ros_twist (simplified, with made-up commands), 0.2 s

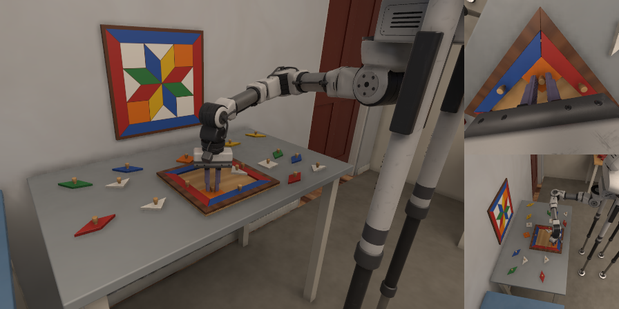R 541 301 36, 0 1 -100, 55 84 1, 17. Base. Camera -56 736 449, 70 -60 -38, -64 -77 3

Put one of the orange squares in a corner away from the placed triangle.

twist: {linear: {x: 0.000, y: 0.000, z: 0.000}, angular: {x: 0.00, y: 0.00, z: 0.00}}
gripper: {position: 0.026}
cmd_vel: {linear: {x: 0.000, y: 0.000}, angular: {z: 0.00}}
